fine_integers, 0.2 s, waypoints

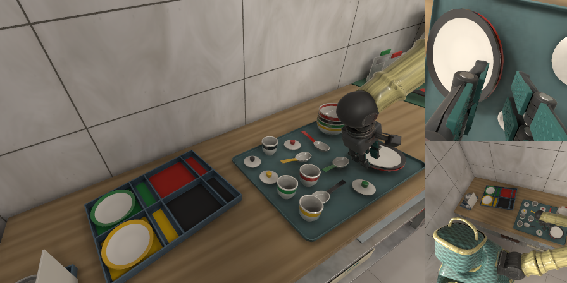R 459 -482 71, -9 -49 -87, 16 85 -50, 28. Base. Camera 299 162 559, 68 -43 -59, -60 -79 -11
45927,-48150,7075,-2729,-29775,7983,2801,0,0,0

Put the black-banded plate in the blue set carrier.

45723,-48672,5728,-2726,-29784,7968,2800,0,0,0
